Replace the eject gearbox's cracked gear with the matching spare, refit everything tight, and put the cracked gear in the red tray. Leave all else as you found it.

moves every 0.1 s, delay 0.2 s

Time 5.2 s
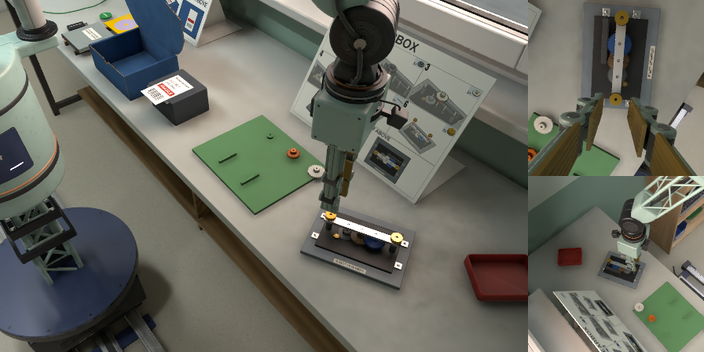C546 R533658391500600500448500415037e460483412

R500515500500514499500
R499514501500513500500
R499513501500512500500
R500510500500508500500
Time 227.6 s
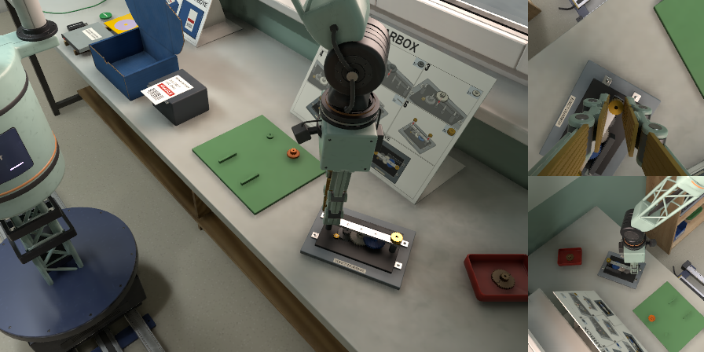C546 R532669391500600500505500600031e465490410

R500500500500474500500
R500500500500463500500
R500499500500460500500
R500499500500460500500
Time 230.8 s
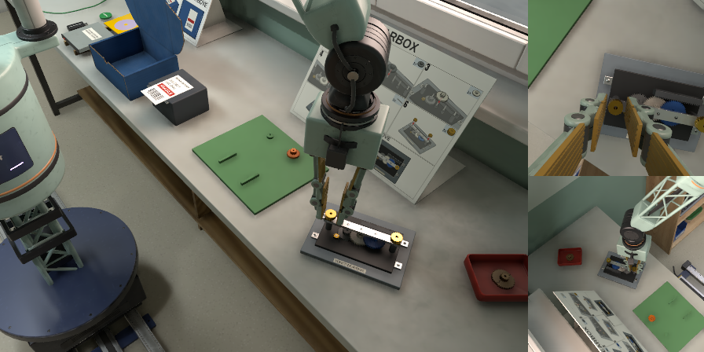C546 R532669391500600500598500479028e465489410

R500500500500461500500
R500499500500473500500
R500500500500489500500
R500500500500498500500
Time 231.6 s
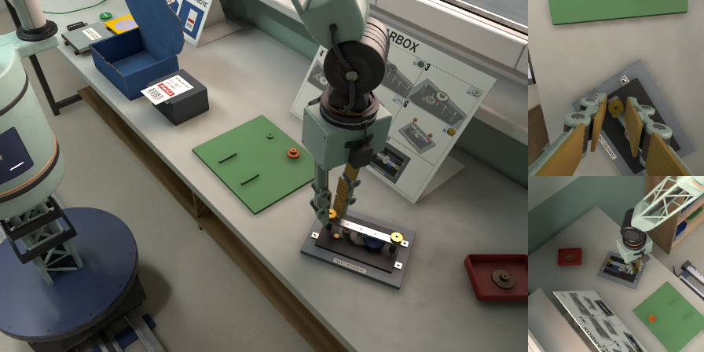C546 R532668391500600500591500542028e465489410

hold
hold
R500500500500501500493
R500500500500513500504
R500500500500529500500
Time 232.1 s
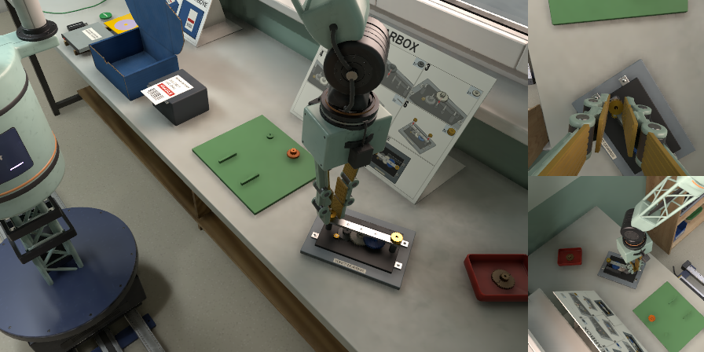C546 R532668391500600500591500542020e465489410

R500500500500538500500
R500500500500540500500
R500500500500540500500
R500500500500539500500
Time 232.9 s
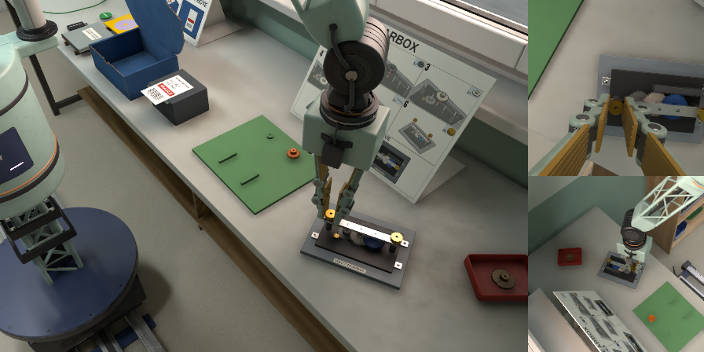C546 R532668391500600500581500441020e465489411

R500500500500540500500
R500500500500539500500
R500500500500540500500
R500500500500540500500
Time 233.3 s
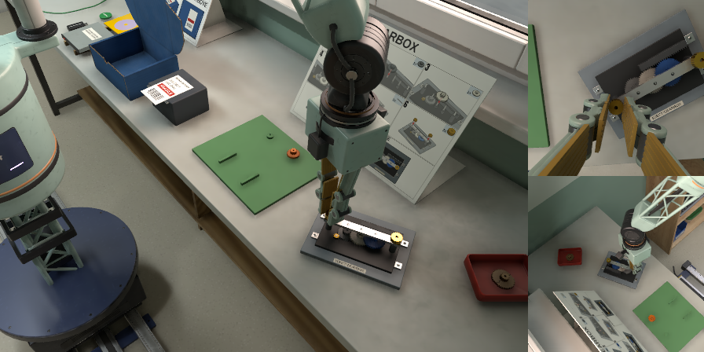C546 R532668391500600500532500405020e465489411

R500500500500540500500
R500500500500540500500
R500500500500540500500
R500500500500540500500
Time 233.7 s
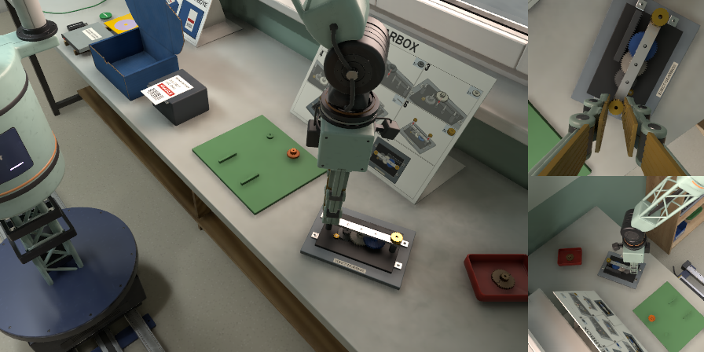C546 R532669391500600500472500404020e465489411

R500500500500540500500
R500500500500540500500
R500500500500540500500
R500500500500539500500
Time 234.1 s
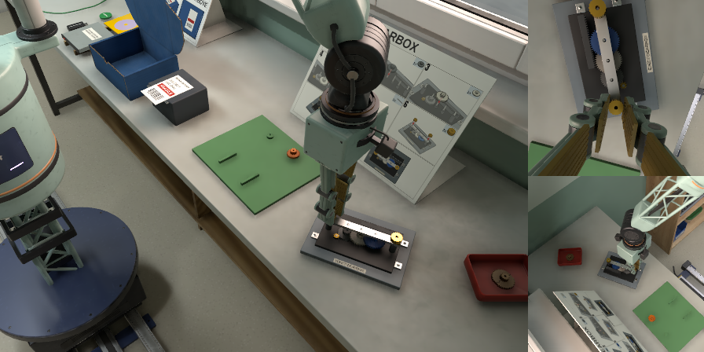C546 R532669391500600500422500438020e465489411

R500500500500540500500
R500500500500540500500
R500500500500540500500
R500500500500539500500
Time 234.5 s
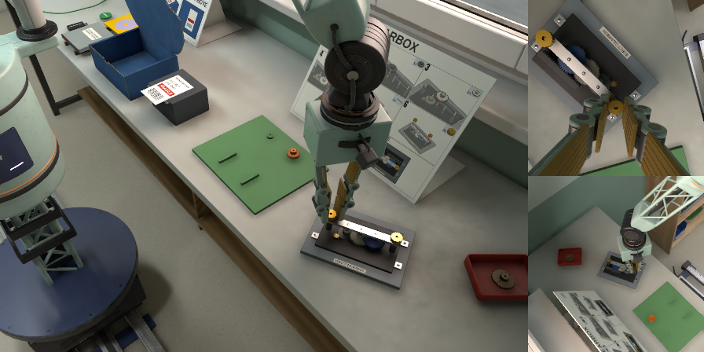C546 R532669391500600500400500495020e465489411

R500500500500539500500
R500500500500540500500
R500500500500540500500
R500500500500540500500
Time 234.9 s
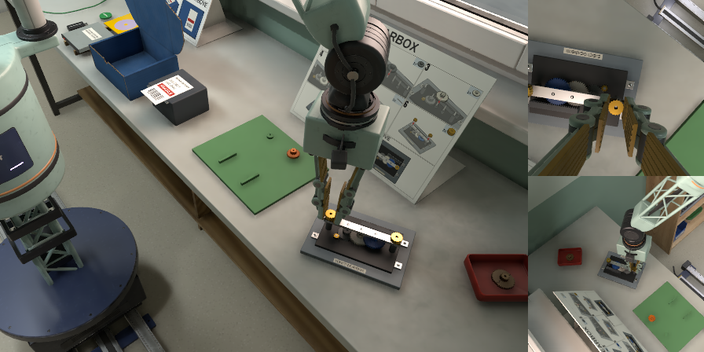C546 R532669391500600500415500553020e465489410

R500500500500540500500
R500500500500540500500
R500500500500540500500
R500500500500538500500
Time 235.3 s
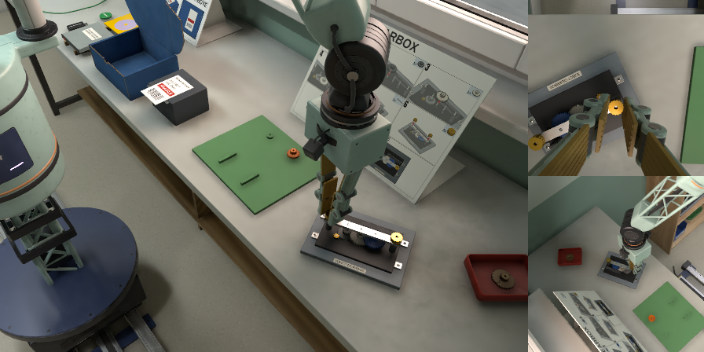C546 R532669391500600500461500592020e465489410

R500500500500525500500
hold
hold
hold
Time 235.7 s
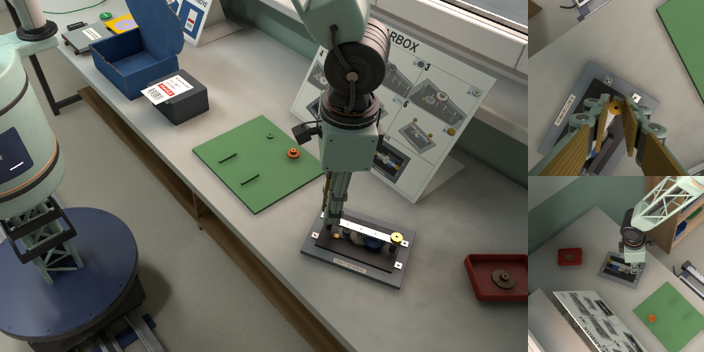C546 R532669391500600500505500600020e465489410

R500500500500500500510
R500500500500500500508
hold
hold
hold
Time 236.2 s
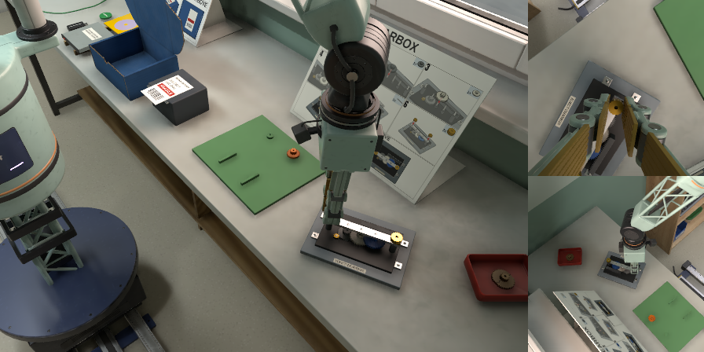C546 R532669391500600500505500600027e465489410

hold
R500500500500492500500
R500500500500476500500
R500500500500464500500
R500500500500460500500
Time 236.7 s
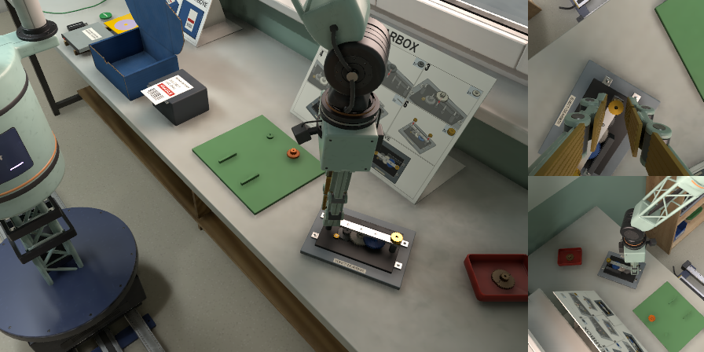C546 R532669391500600500495500600028e465489410

R500500500500460500500
R500500500500461500500
R500501500500460500500
R500500500500460500500
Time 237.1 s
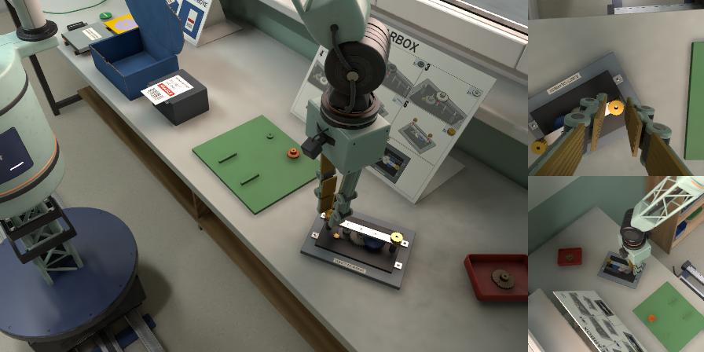C546 R532669391500600500439500580028e465489410

R500500500500460500500
R500500500500460500500
R500500500500460500500
R500500500500460500500
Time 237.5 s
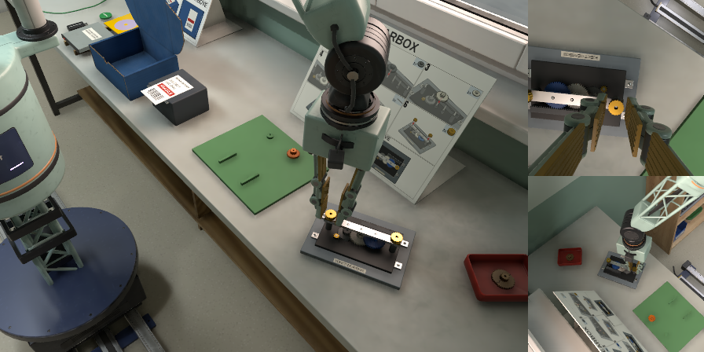C546 R532669391500600500405500530028e465489411

R500500500500460500500
R500500500500460500500
R500500500500460500500
R500500500500460500500
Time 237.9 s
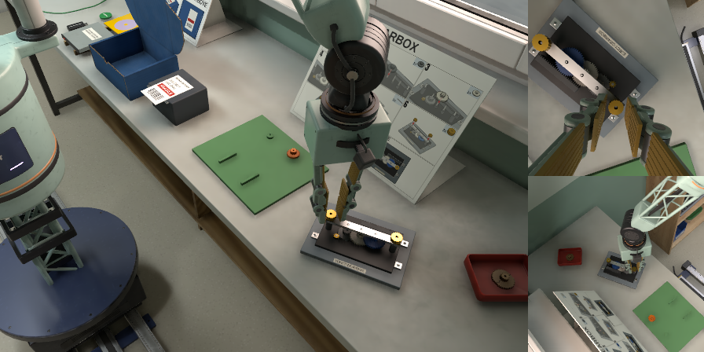C546 R532669391500600500405500469028e465489411

R500500500500461500500
R500500500500461500500
R500500500500460500500
R500500500500460500500
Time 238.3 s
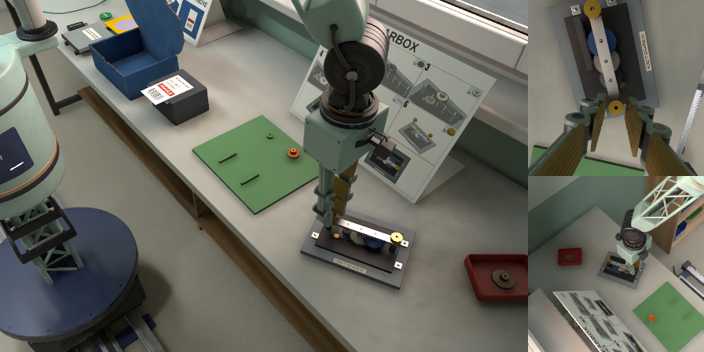C546 R532669391500600500440500420028e465489411

R500500500500460500500
R500500500500460500500
R500500500500460500500
R500500500500461500500
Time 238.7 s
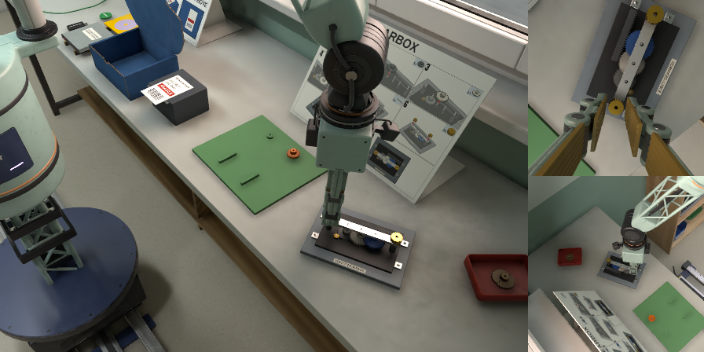C546 R532669391500600500497500400028e465489411

R500500500500461500500
R500500500500460500500
R500500500500460500500
R500500500500460500500
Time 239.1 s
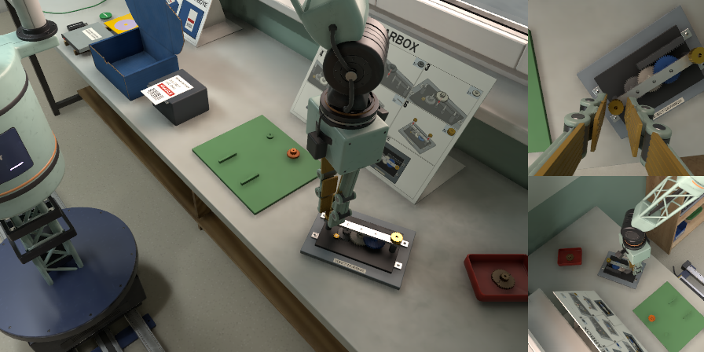C546 R532669391500600500555500416028e465489410

R500500500500460500500
R500500500500460500500
R500500500500460500500
R500500500500460500500
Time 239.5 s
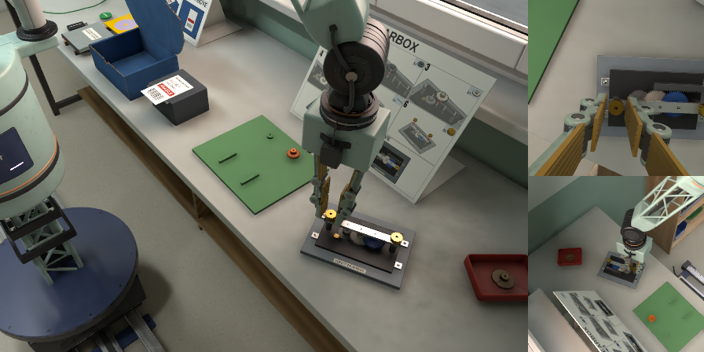C546 R532669391500600500593500463028e465489410

R500500500500461500500
R500500500500461500500
R500500500500471500500
R500500500500487500500
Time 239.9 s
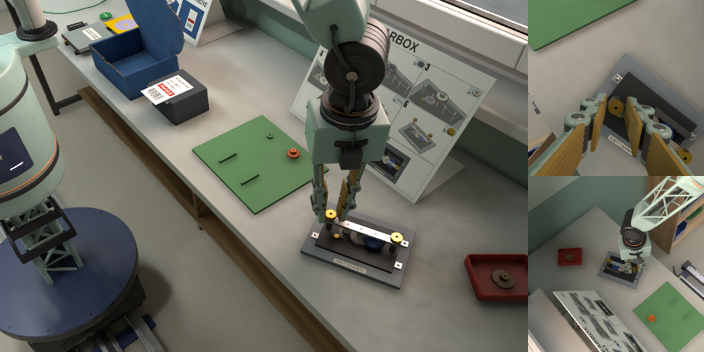C546 R532669391500600500597500523028e465489410

hold
R500500500500500500486
hold
hold
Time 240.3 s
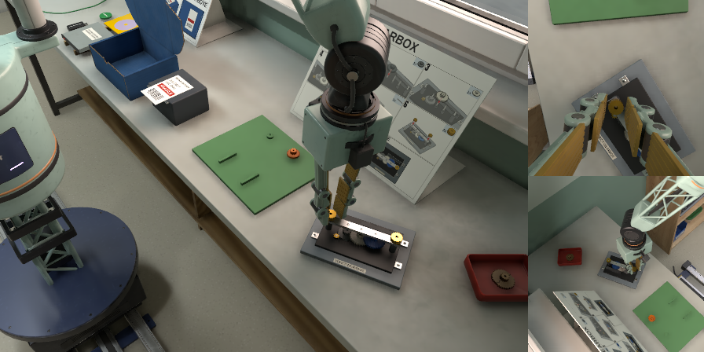C546 R532669391500600500591500542028e465489410

hold
hold
hold
R500500500500501500493
